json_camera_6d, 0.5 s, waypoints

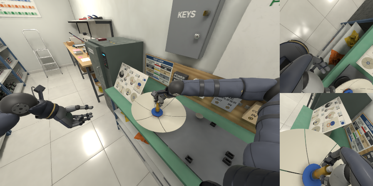R 123 74 620, -1 80 60, -28 -58 76, 17, tips 14 30 124, 24 62 125, 6 63 125, -10 42 56, -22 42 51. L -250 94 465, 81 -6 59, 34 -77 -54, 41, tips 15 -19 125, 23 -75 126, 7 -75 125, -10 -40 66, -21 -39 60. Base. Camera 1469, 0 -79 -61
{"right": {"position": [0.123, 0.074, 0.620], "rotation": [-0.959, 0.166, -0.229, -0.282, -0.580, 0.764], "gripper": 0.017, "thumb": [0.014, 0.030, 0.124], "index": [0.024, 0.062, 0.125], "middle": [0.006, 0.063, 0.125], "ring": [-0.010, 0.042, 0.056], "little": [-0.022, 0.042, 0.051]}, "left": {"position": [-0.250, 0.094, 0.465], "rotation": [-0.488, -0.635, 0.599, 0.336, -0.770, -0.542], "gripper": 0.041, "thumb": [0.015, -0.019, 0.125], "index": [0.023, -0.075, 0.126], "middle": [0.007, -0.075, 0.125], "ring": [-0.010, -0.040, 0.066], "little": [-0.021, -0.039, 0.060]}, "base": [0.000, 0.000, 0.000]}

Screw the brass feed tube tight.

{"right": {"position": [0.122, 0.073, 0.621], "rotation": [-0.724, -0.420, 0.547, 0.690, -0.439, 0.576], "gripper": 0.002, "thumb": [0.017, 0.049, 0.117], "index": [0.022, 0.053, 0.122], "middle": [0.006, 0.054, 0.121], "ring": [-0.009, 0.041, 0.057], "little": [-0.021, 0.042, 0.051]}, "left": {"position": [-0.250, 0.094, 0.465], "rotation": [-0.488, -0.634, 0.600, 0.337, -0.771, -0.541], "gripper": 0.041, "thumb": [0.015, -0.018, 0.125], "index": [0.023, -0.075, 0.126], "middle": [0.007, -0.075, 0.125], "ring": [-0.010, -0.040, 0.065], "little": [-0.021, -0.039, 0.059]}, "base": [0.000, 0.000, 0.000]}
